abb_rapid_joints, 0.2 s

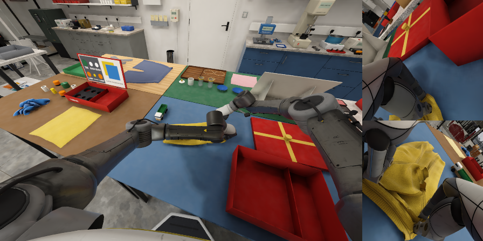R joints 79 35 -122 46 -4 56 56, 730 -154 19, 14 4 -99, -27 96 0, 0, tips 17 39 135, 18 55 136, 7 47 74, -11 43 66. L joints 59 12 -72 88 41 -54 10, 600 -185 18, 19 5 -98, -26 97 0, 0, tips 17 -39 135, 18 -55 136, 7 -47 75, -11 -44 67. Torso joints 746. Base. Head 9 46. Camera 135 11 626, 69 10 -72, 15 -99 0
T_ROB_R: MoveAbsJ [79.2,35.5,-122.5,45.9,-3.8,55.6,56.0], vmax, fine, tool0;
T_ROB_R: g_MoveTo 0.0;
T_ROB_R: Set_thumb [16.6,39.0,135.1];
T_ROB_R: Set_index [18.2,55.2,135.6];
T_ROB_R: Set_middle [6.9,47.4,74.3];
T_ROB_R: Set_ring [-10.5,43.3,65.9];
T_ROB_L: MoveAbsJ [58.5,12.3,-72.5,88.0,40.9,-54.0,10.2], vmax, fine, tool0;
T_ROB_L: g_MoveTo 0.0;
T_ROB_L: Set_thumb [16.5,-38.6,134.5];
T_ROB_L: Set_index [17.9,-55.4,135.6];
T_ROB_L: Set_middle [7.0,-47.4,75.3];
T_ROB_L: Set_ring [-10.6,-43.6,66.9];
Set_torso [746.2];
Set_base [0.0,0.0,0.0];
Set_head [8.5,45.8];

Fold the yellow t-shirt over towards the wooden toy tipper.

T_ROB_R: MoveAbsJ [79.1,35.4,-122.5,45.7,-3.8,55.7,55.9], vmax, fine, tool0;
T_ROB_R: Set_thumb [20.5,71.7,120.2];
T_ROB_R: Set_index [23.8,24.1,118.8];
T_ROB_R: Set_middle [6.9,47.4,71.2];
T_ROB_R: Set_ring [-10.5,44.3,62.9];
T_ROB_L: MoveAbsJ [58.3,12.3,-72.6,87.8,40.9,-53.8,10.1], vmax, fine, tool0;
T_ROB_L: Set_thumb [20.6,-69.7,121.0];
T_ROB_L: Set_index [24.7,-23.9,119.0];
T_ROB_L: Set_middle [7.0,-47.4,72.3];
T_ROB_L: Set_ring [-10.6,-44.1,64.0];
Set_base [0.2,-0.1,0.0];
